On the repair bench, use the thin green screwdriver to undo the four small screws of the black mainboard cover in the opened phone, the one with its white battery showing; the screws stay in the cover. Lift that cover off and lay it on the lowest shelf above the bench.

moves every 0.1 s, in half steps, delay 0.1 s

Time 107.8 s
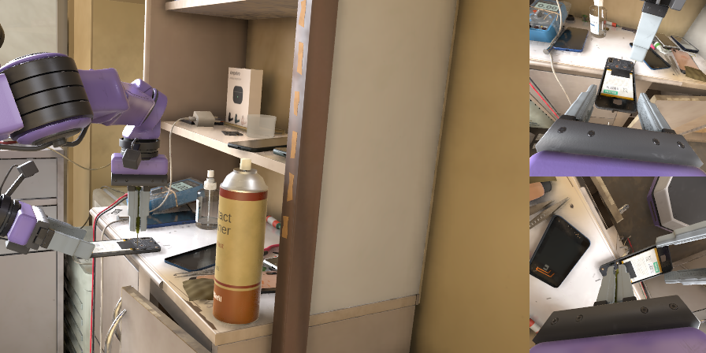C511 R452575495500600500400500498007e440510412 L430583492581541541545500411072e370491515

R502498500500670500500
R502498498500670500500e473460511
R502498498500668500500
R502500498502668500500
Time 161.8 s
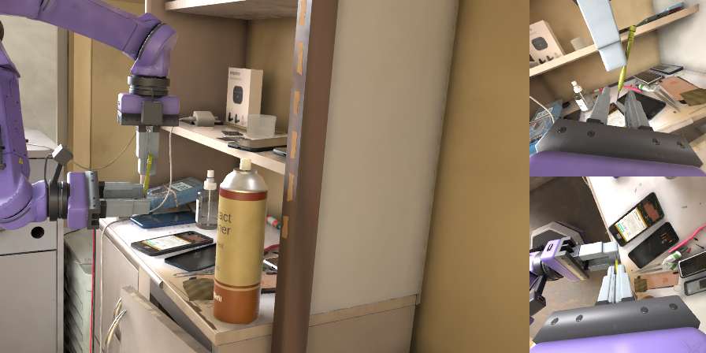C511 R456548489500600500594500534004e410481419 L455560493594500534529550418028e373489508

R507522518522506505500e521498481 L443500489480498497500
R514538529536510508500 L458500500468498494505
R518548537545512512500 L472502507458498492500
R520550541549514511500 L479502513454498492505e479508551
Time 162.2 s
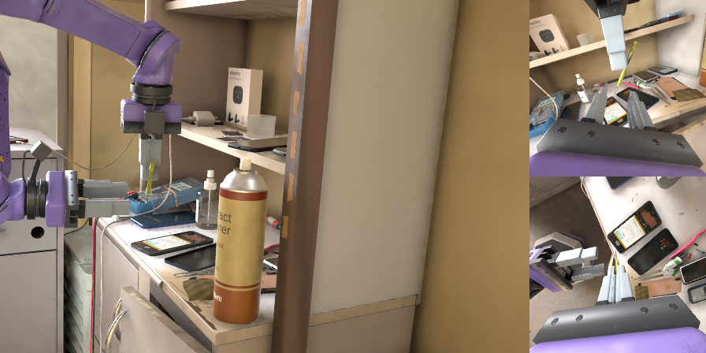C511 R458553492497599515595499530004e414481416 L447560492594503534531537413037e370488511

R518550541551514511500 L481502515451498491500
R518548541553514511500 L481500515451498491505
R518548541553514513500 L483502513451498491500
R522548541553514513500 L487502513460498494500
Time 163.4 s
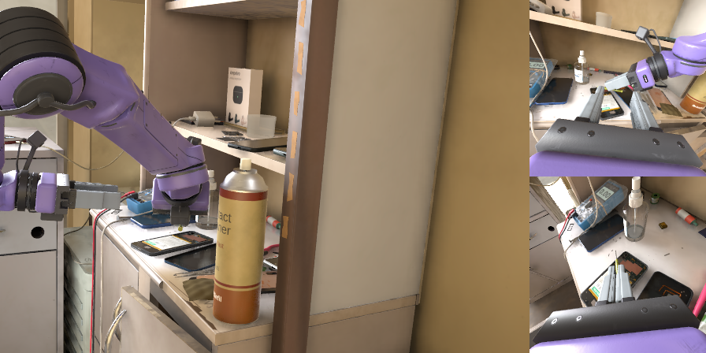C511 R471575512493555583600500509004e446508397 L443561495594509533533500406047e364492524

R543530518
R524516507
hold
hold
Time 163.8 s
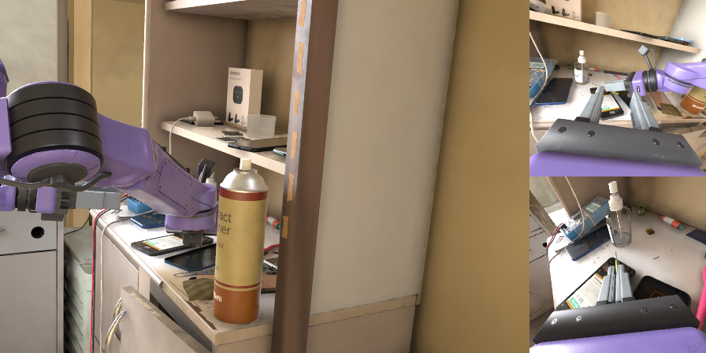C511 R477579515497544590600500504004e450520394 L443560495594509533533500406047e364492524

R502500500502500500500
R500500500
hold
hold
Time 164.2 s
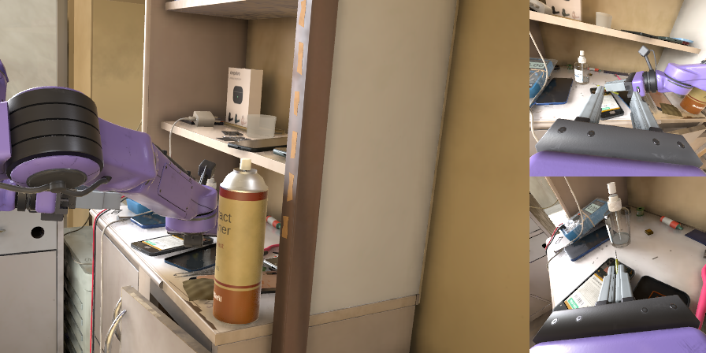C511 R477579515497544590600500504004e450521394 L443561495594509533533500406047e364492524

hold
R500500500
R506500502
R537500512
R571500524
R602502535500500498500
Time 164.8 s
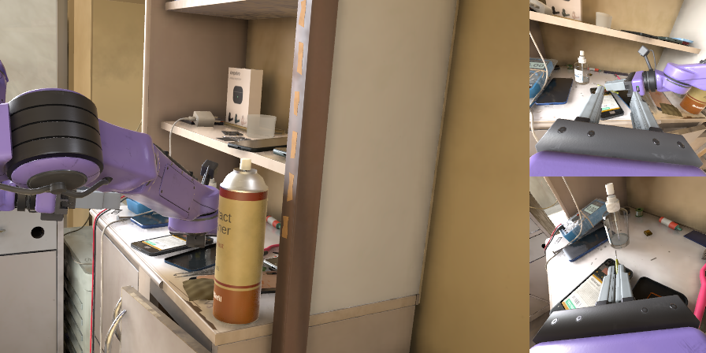C511 R481579516496544590600500504004e450522397 L443560495594509533533501406047e364492524

R610502540
R594502533498502498500
R567502525
R539512514492502498500
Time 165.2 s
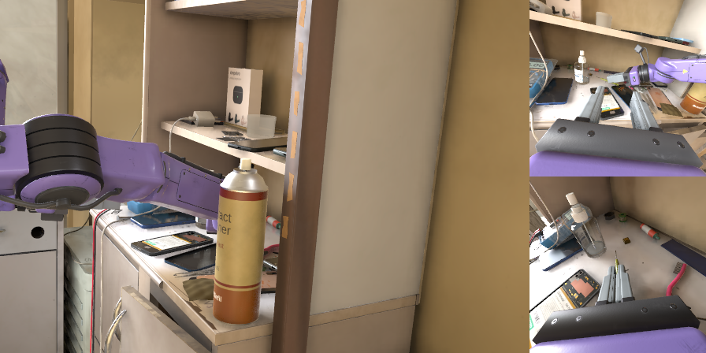C511 R496580522496544590600500504004e445532411 L443561495594509533533500406047e364492524

R518520507486500499500
R506518504
hold
hold
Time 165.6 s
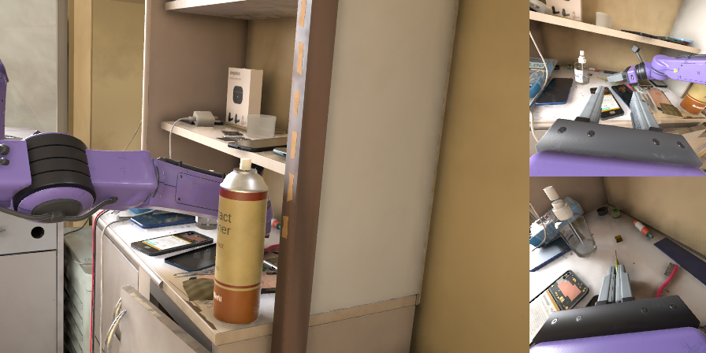C511 R498582522497550587600500504004e441537417 L443561495594509533533500406047e364492524

R500502500
hold
hold
R500502500500500500535
hold
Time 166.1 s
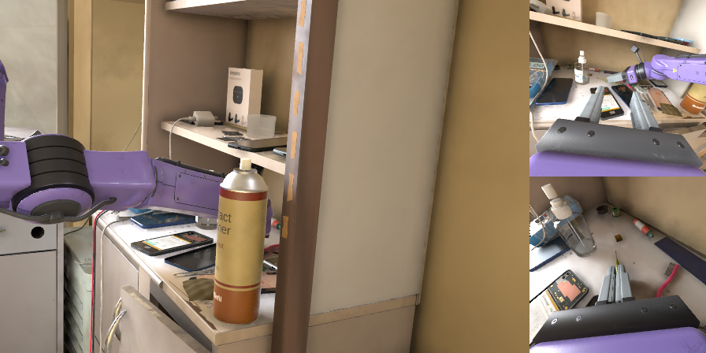C511 R498583522497550587600500504010e441537418 L443560495594509533533500406047e364492524

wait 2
R500498500
R500490500504500500500
R500480498510500499500
R494478496512500499500
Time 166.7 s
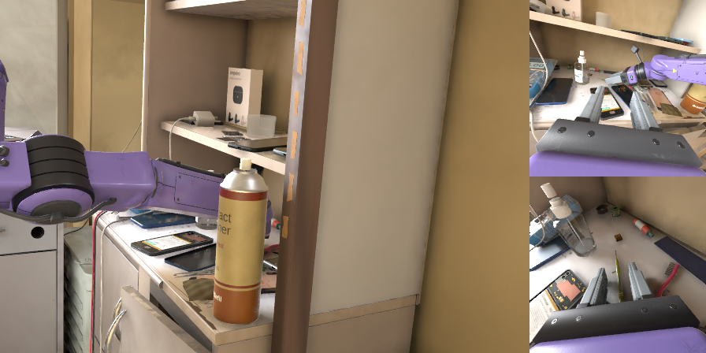C511 R498582523497549587600500504039e442536417 L443561495594509533533500406047e364492524

R484482493510502501500
R455490484
R427494474504500500500
R400496465
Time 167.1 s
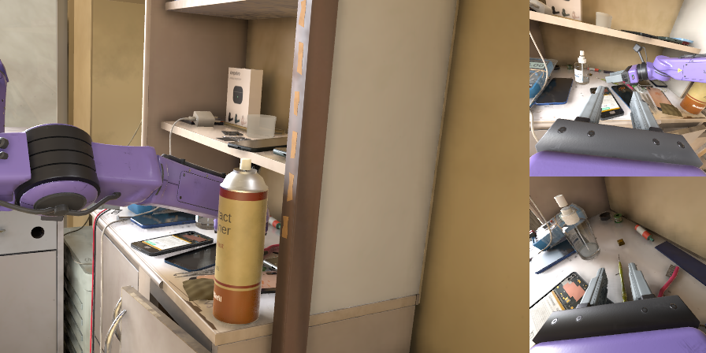C511 R495580521497545589600500503039e447529408 L443561495594509533533500406047e364492524

R384496458502498500505
R381484450496504500500
R385468440488512503509
R390448430480520503500
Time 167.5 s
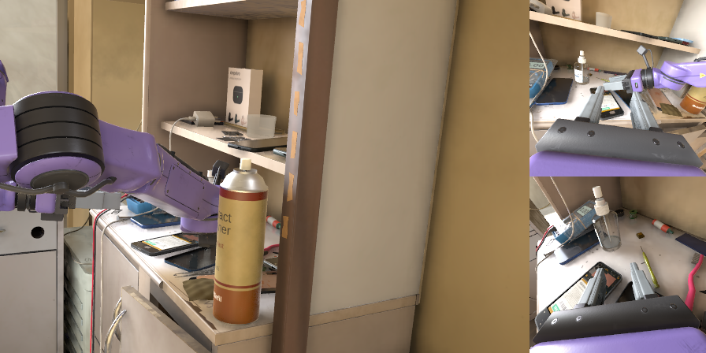C511 R479579515499544590600499502050e450517393 L443561495594509533533500406047e364492524

R396438419476526503506
R401432413472530503500
R405432411472530503500
R428446428476526503500
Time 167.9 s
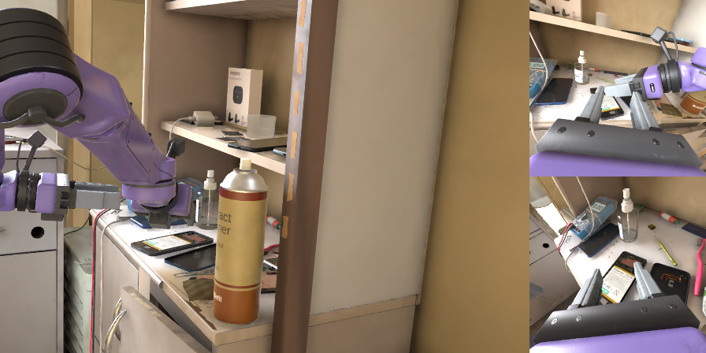C511 R462569503509554583599500489056e441493386 L443561495594509533533501406047e364492524

R459468452
hold
hold
hold
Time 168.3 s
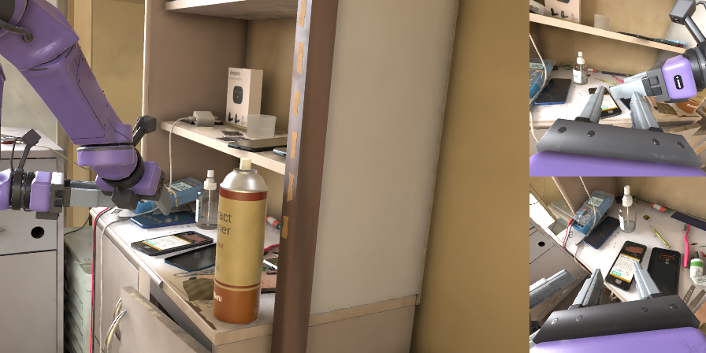C511 R457564496517561578598499479054e432483385 L442560493595507531531499405048e364491524

hold
R486494497498498502500
R486494497
hold
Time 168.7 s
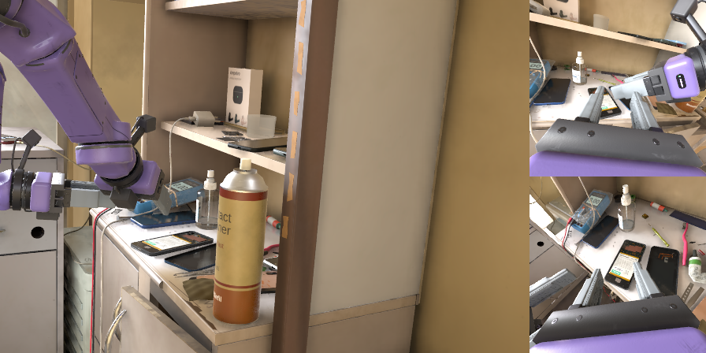C511 R457564495518561577598499478054e432482386 L442560493595507530531499405047e364492524

hold
hold
hold
hold
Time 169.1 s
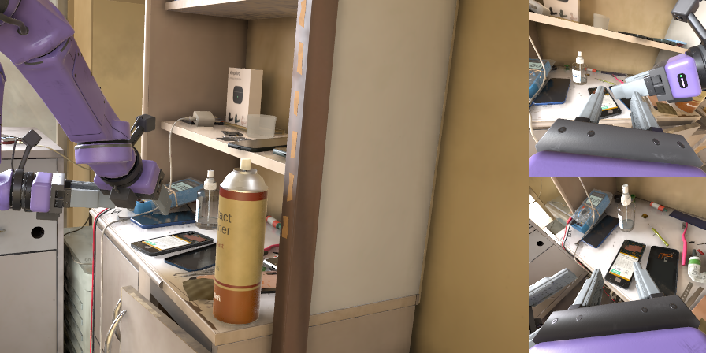C511 R457564495518561577598498478054e432482386 L442560494595507531531499405047e364492524

hold
hold
hold
hold
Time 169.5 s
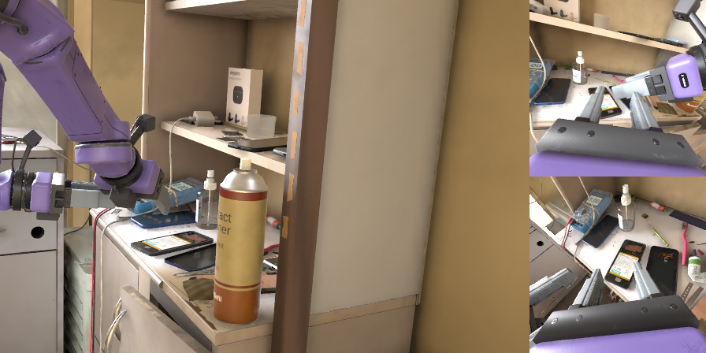C511 R457564495518561577598499478054e432482386 L442560494595508531531500405047e364492524

hold
hold
hold
hold
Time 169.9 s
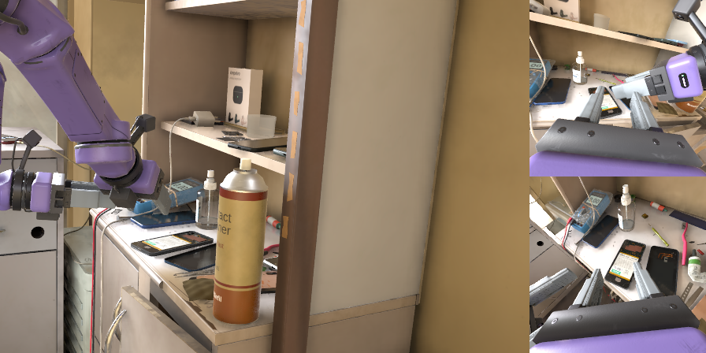C511 R457564495518561577598499478054e432482386 L442560494595508531531500405047e364492524

done
